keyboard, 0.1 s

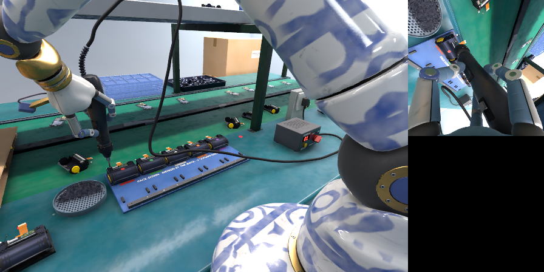R -259 218 511, 12 80 58, 12 -59 80, 36, tips 0 -31 145, 19 14 146, -19 14 146. Base. Camera 399, 1 44 90, 100 -3 0

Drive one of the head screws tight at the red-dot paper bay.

> x15
